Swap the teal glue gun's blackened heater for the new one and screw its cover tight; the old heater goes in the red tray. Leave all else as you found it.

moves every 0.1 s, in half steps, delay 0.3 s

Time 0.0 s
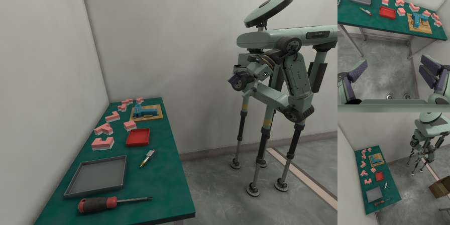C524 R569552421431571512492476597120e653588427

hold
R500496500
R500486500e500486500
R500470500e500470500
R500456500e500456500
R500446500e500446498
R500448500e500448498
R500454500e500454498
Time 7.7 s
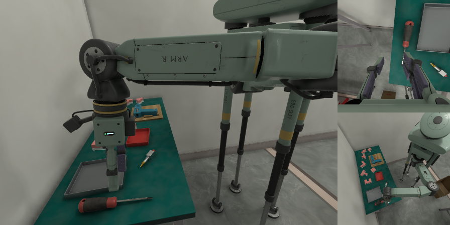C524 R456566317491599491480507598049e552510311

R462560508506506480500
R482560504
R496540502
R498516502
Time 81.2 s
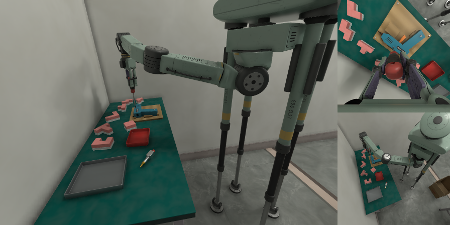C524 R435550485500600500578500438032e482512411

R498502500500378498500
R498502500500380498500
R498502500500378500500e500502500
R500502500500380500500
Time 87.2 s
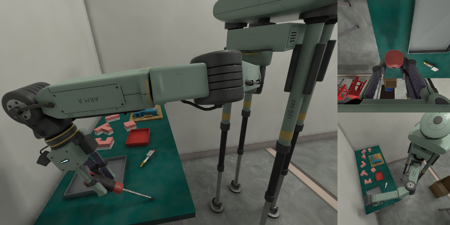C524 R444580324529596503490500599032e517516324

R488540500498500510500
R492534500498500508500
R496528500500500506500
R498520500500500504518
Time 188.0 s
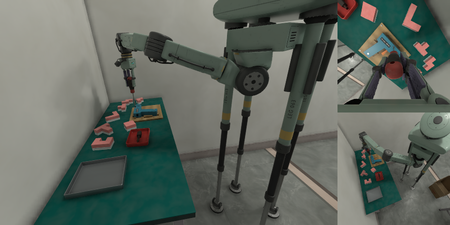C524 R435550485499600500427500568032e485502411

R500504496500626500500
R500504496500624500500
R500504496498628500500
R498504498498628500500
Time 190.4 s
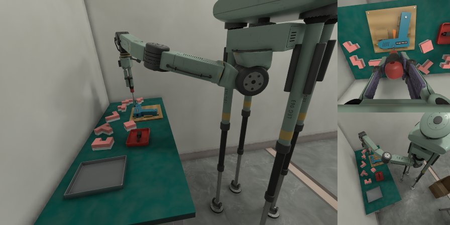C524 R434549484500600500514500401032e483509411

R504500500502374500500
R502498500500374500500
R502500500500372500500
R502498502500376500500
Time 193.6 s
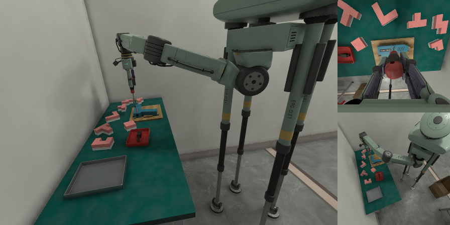C524 R435550485500600501518499598032e484505410

R498504496498626500500
R498504496498628500500
R498504498498626500500
R496504500498628500500
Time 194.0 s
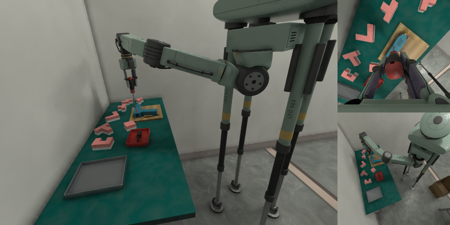C524 R435550484500600501582500557032e483506410

R498504500498628500500
R498504500498628500500
R498504500500626500500
R498504500500624500500
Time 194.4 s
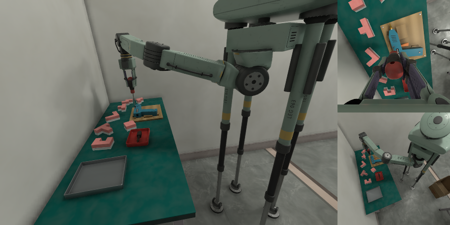C524 R434550484500600501596500471032e483508410

R498504500500628500500
R498502502498628500500
R498502502498620500500
R500496500498576500500
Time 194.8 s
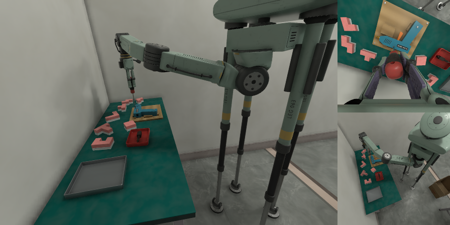C524 R434550484500600501537501407032e482510410

R500488498500522500500
R500488498500454500500
R502494500498404500500
R502500500498380500500
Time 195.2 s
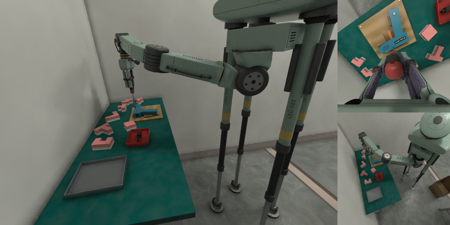C524 R434550485500600500462501408032e482511412

R502498498500374500500
R502498498502376500500
R500500498500374500500
R502500500500374500500
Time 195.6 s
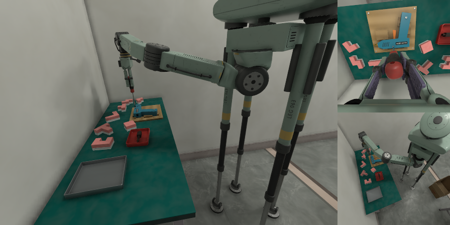C524 R434549484500600500515499401032e483509412

R502498500500376500500
R502498500500374500500
R502500500500374500500
R502500502500374500500
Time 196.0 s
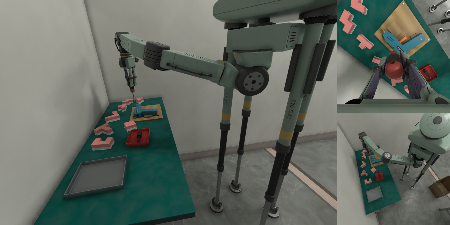C524 R434549484500600500586500449032e483508411

R502500500500376500500
R502500500500372500500
R500498502500374500500
R500498502500374500500
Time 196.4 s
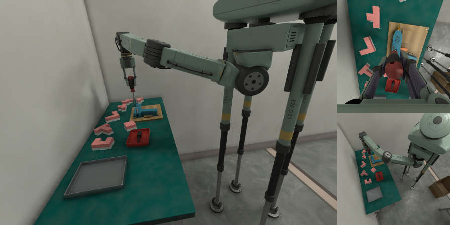C524 R435549484500600500594500535032e484506410

R500500502500374500500
R500500502500376500500
R500498502500374500500
R498498502500374500500
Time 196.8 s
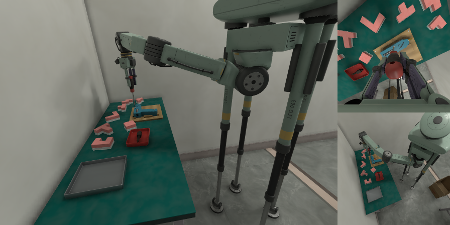C524 R435548485500600500529500596032e484504411

R498500502500376500500
R498500502500374500500
R500500502500384500500
R498498500500424500500
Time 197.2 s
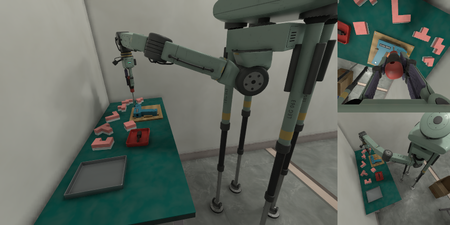C524 R435549485500600500435500576032e486501412

R498500500500468500500
hold
hold
R502508500
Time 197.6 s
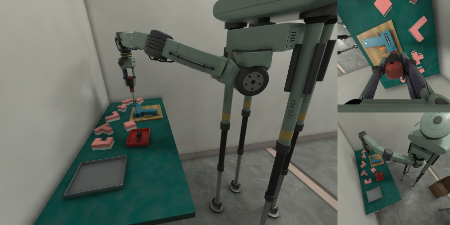C524 R434549485500600500402500522032e486500412

R502514500500508500500
R502512500500550500500
R502506498500596500500
R502504498500618500500
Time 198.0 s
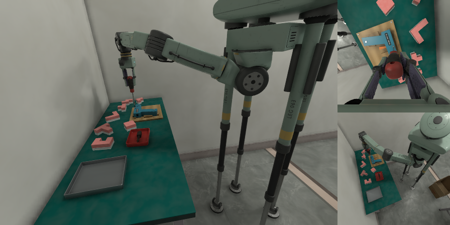C524 R434549485500600500402500519032e486500412

R500504498500626498500
R500504498500626498500
R502504498500626500500
R502504498500628500500
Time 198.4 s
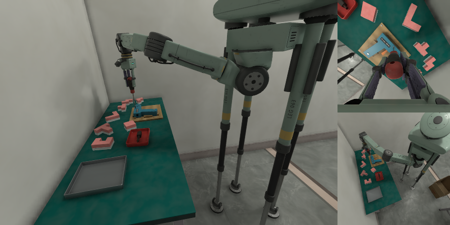C524 R435550485499600500427499568032e485502411

R500504498500626500500
R500504498498628500500
R500504496498628500500
R498504496500626500500
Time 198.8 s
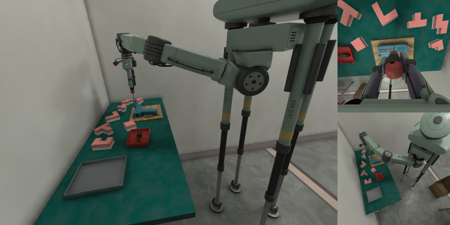C524 R435550485499600500507500600032e484504410

R498504496500626498500
R498504498498624500500
R498504500498628500500
R498504500498628500500
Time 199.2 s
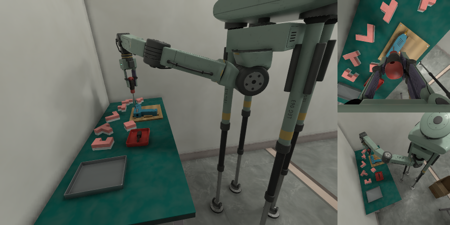C524 R435550484499600501583500556032e483506409

R498504500498628500500
R498504500498626500500
R496504500500626500500
R498504500500628500500
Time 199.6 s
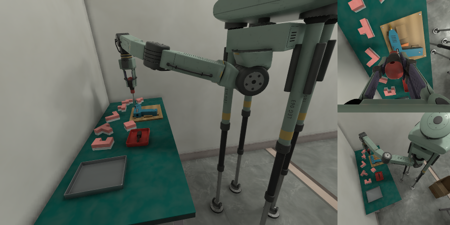C524 R434550484500600500592500460032e483509410

R498502500500626500500
R498502502500628500500
R498502502500620500500
R500496502500576502500
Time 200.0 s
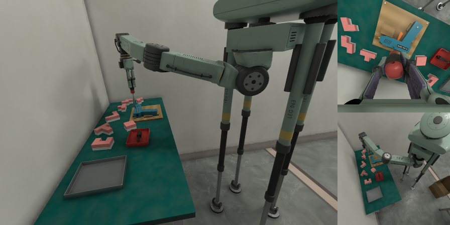C524 R434550484500600501537500407032e482510411

R500488500500522502500
R500488498500456500500
R502494498500404500500
R500500498500382500500
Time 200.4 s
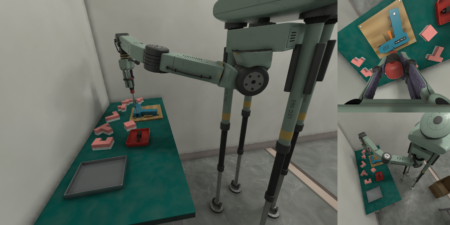C524 R434550485500600500462500408032e482511411

R500498498500374500500
R502498498500374500500
R502498498500376500500
R502500500500376500500
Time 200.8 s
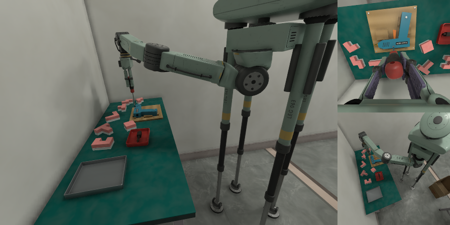C524 R434549484500600500514500401032e483509411

R502500500500374498500
R502500500500374500500
R502498500500372500500
R502498502500372500500
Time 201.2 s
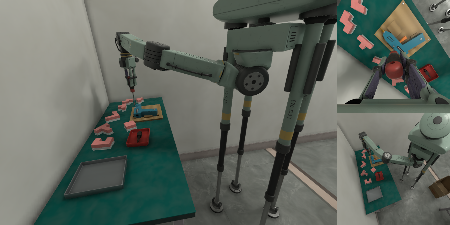C524 R434549484500600500591500459032e483508411

R502500502500376500500
R502500502500376500500
R502498502500376500500
R500498502500376500500
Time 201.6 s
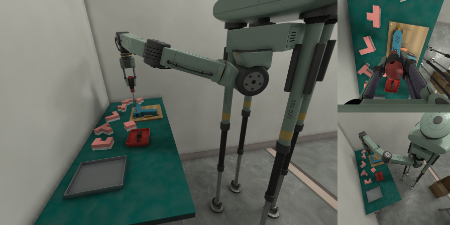C524 R435549484500600500588500547032e484506411

R500500502500374500500
R498500502500374500500
R500500502500374500500
R498500502500374500500
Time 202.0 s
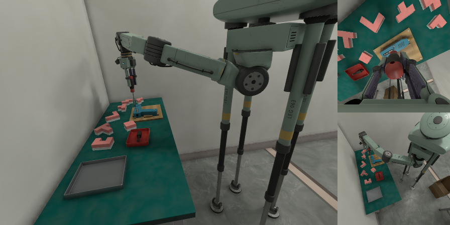C524 R435549485500600500530500595032e484504411

R498500502500376500500
R498500500500374500500
R500498500500382500500
R500498500500424500500
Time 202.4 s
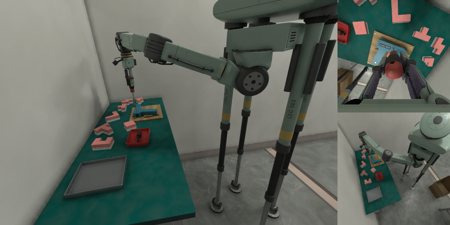C524 R435549485500600500444500583032e485502411

R500498500500470500500
hold
hold
R498508500
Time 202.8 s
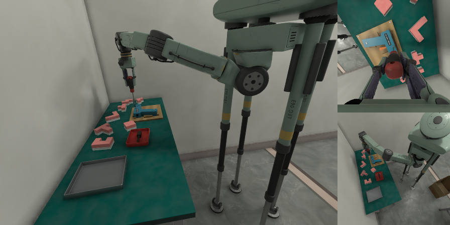C524 R434549485500600500402500521032e486500412

R498516500500508500500
R500514500500544500500
R500506498500586500500
R502504498500610500500
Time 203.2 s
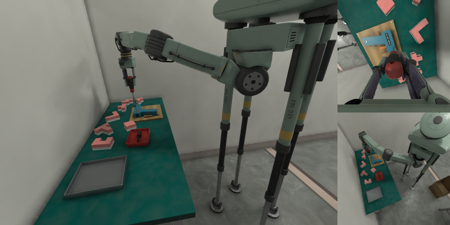C524 R434550485500600500402500519032e486500412

R502504498500616500500
R502504498500616500500
R500504498498612500500
R500504498498602500500
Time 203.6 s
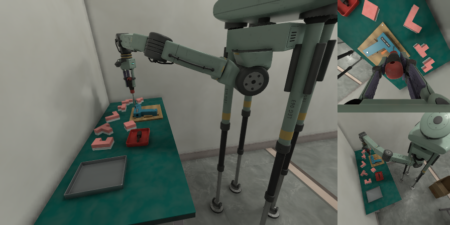C524 R434550485500600500423500564032e485502411

R500504498498584500500
R500504496500578498500
R498504496500574500500
R498504496498576500500
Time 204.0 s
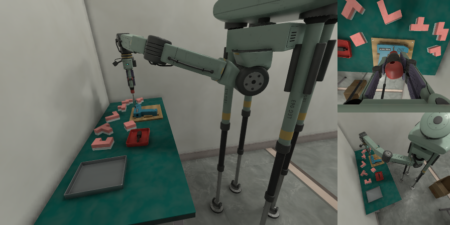C524 R435550485500600500490500599032e484504411

R500504498498576500500
R500504498498576500500
R500504498498572500500
R498504498498556500500
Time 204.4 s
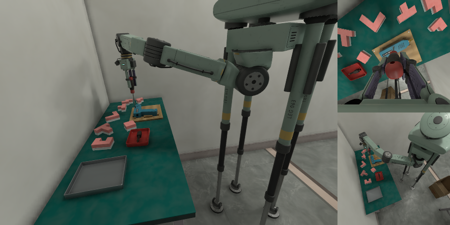C524 R435550485500600501549499587032e484506410

R498504498498538500500
R498504498498530500500
R500504498498528500500
R500500500500500500500
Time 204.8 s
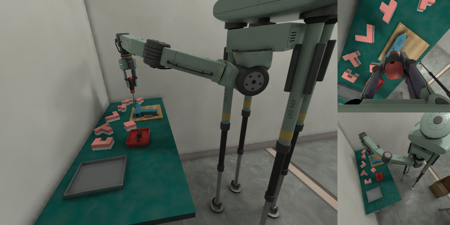C524 R435550485500600501579499561032e483507410

hold
hold
hold
hold
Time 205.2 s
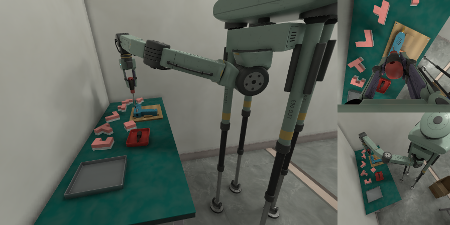C524 R435550484501600501586499551032e483507410

R500496500
R500478500
R502458496
R514452472504494506500
R528458442506488512500
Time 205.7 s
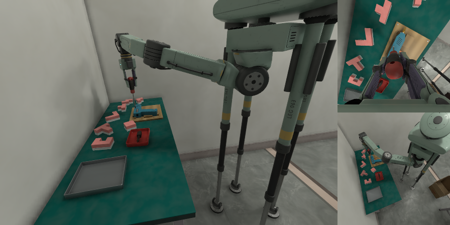C524 R435550484501600501584499554032e483507410

R540476414510484516500
R550494402512482516500
R556506396512480516500e520510344
R556508396510478514500e528522356
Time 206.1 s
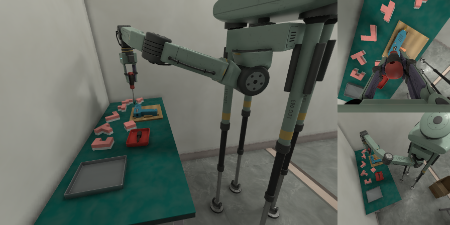C524 R439541475492600505581503559032e485500393

R554508396510478514500e540518368
R554508396508478514500
R556510394506478514500
R554510394506476514500
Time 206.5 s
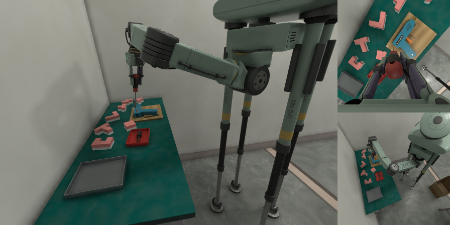C524 R449542456481598510572507569032e489501370

R552510394506474512500
R548510394504474508500
R544508394502474504500e582516418
R540506392500472500500e582518428
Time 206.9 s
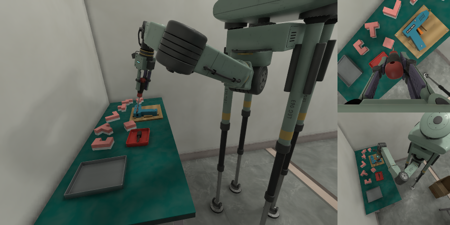C524 R460544434468594511558510581032e502502344

R536502386498470496500e584516436
R528500386496470492500
R518496384496470486500
R510496382498470478500e576492468
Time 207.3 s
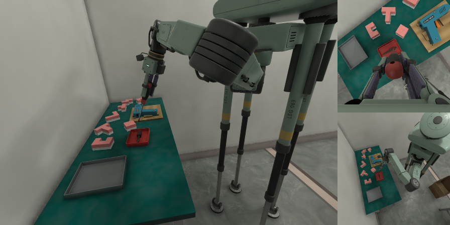C524 R469545412463593506542510590032e519505326

R500494384498470474500e558488480
R492494384498470470500
R484494386500472468500
R480498384502474466500
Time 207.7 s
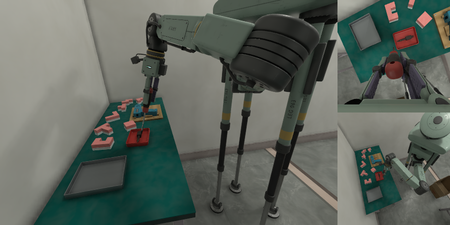C524 R472545388474597498523508597032e536507317

R476500386504474464500e494490506
R476504390504476466500e486488510
R476512392504478466500e482482514
R478522396504482470500e476484514
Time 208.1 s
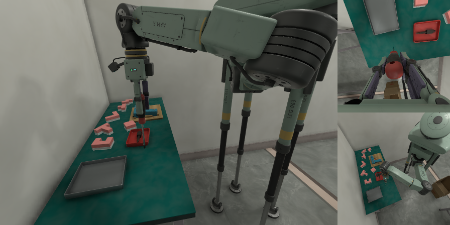C524 R469544364498600497505503600032e541506315

R484532404504490474500e476498510
R490544414502496480500e478502508
R494554426500500482500e478504508
R492556436500502482500e470514508
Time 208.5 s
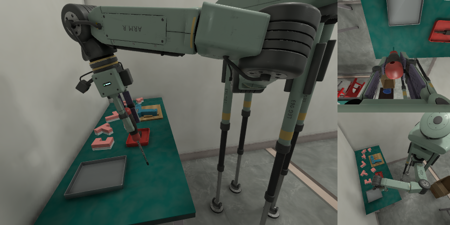C524 R464547342522598502490500600032e537503317

R482560456500502480500e452524514
R472564478500500482507e442518524
R454560490498500494500e442516526
R442554494498502508500
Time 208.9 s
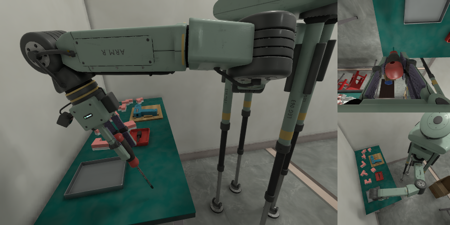C524 R463558327535593504490499599032e532505319

R440552494498502514500
R442560494498500516505
R448564496498500518500
R456562496498500516500
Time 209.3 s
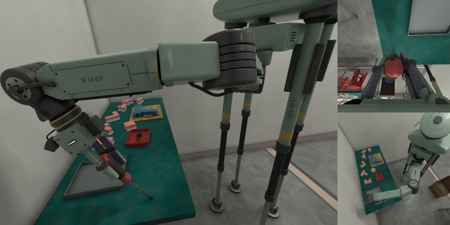C524 R453569325538592504490500600032e521509323

R464558498498500516500
R472556498498502514500
R478552500498500512507
R484548500498500512500
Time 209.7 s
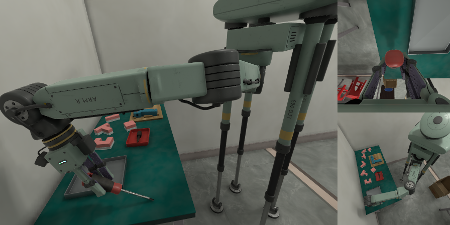C524 R443581324529596503489500599031e516516325

R488542500500500510500
R492534498500500508500
R494528500500500506500
R498520502500500506518
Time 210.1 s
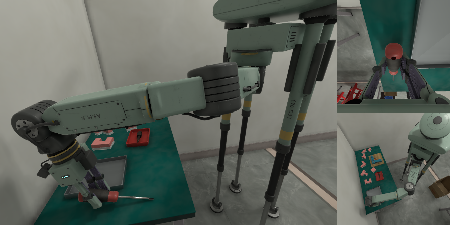C524 R439592324521598502490500599031e516522323

R498510500
hold
hold
hold
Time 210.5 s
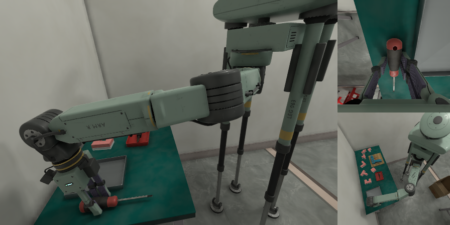C524 R438596324517598502490500600038e517524323

hold
R500472500
R504440502498500500531
R512416508496500508500
R524410514494500516500
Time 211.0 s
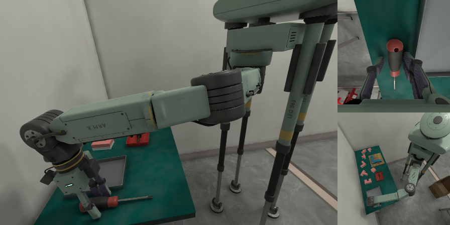C524 R438597324517599502490500599050e517524322

R538416520488502530500
R548428526482502542500
R558434532480502548500e638456462
R558438534482502546500e630484468
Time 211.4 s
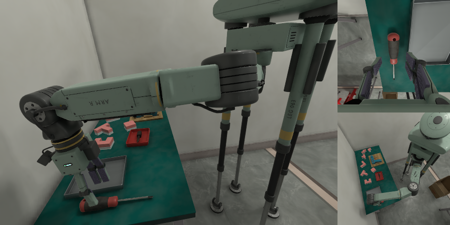C524 R441579325509600498490503599069e529511318

R550446528486504540500
R536458522488502530500
R520476512494500516500
R506492506498500506500
